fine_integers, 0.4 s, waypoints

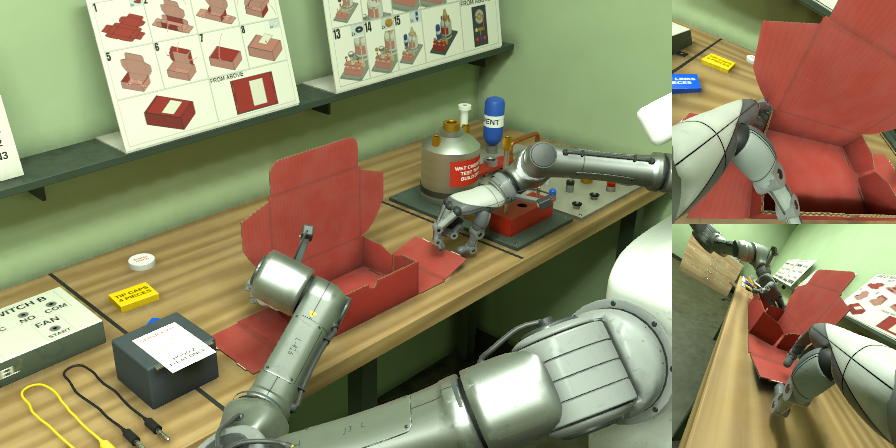R 634 -249 827, 17 37 -91, 38 83 41, 17, tips 16 27 123, 17 74 124, 6 47 80, -11 43 72. L 678 80 854, 3 -81 -58, -96 -19 20, 104, tips 6 36 117, 25 -134 118, 6 -137 117, -11 -133 118. Base. Camera -261 893 1573, 66 -62 -43, -69 -72 -2
63376,-24914,82665,6393,29237,6275,1678,1585,2749,12257,1745,7419,12403,647,4675,8025,-1065,4337,7176,67796,7966,85404,18449,-13655,7443,10370,600,3626,11680,2522,-13407,11824,595,-13725,11692,-1144,-13287,11776,0,0,0

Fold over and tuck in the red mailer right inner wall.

63359,-22952,81864,6245,28723,7534,1365,1585,3000,12207,1745,7169,12353,643,4756,7995,-1070,4337,7101,67931,7846,84608,18437,-13816,7690,10370,497,2356,12460,2502,-13069,12058,605,-13378,11849,-1156,-13363,11698,4,-4,2
